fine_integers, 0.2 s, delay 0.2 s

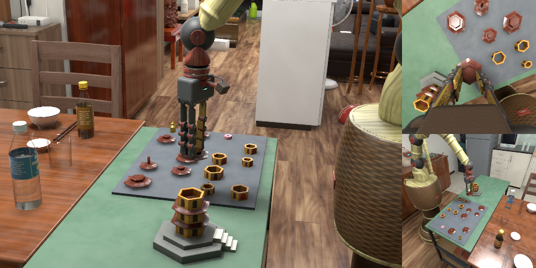R 567 131 152, 1 1 -100, -43 -90 -1, 37. Base. Camera 337 1301 649, 17 -92 -37, -98 -19 2
56668,13092,15222,-30504,6890,-68,3655,0,0,0

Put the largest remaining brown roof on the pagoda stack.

55016,22683,17063,-30423,7516,59,2889,0,1,-1
